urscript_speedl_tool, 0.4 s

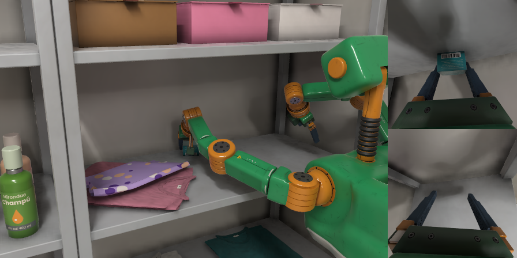R 394 364 1218, 42 69 59, 40 44 -80, 80. L -14 427 1246, -4 67 74, -100 1 -6, 56. Camera 453, 0 28 96, 100 1 0

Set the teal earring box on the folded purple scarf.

speedl(in_tool([0.000, 0.000, 0.000, 0.00, 0.00, 0.00]), a=5) # right
rq_move(0) # right
speedl(in_tool([-0.033, 0.002, -0.046, 0.00, 0.00, 0.00]), a=5) # left
rq_move(83) # left
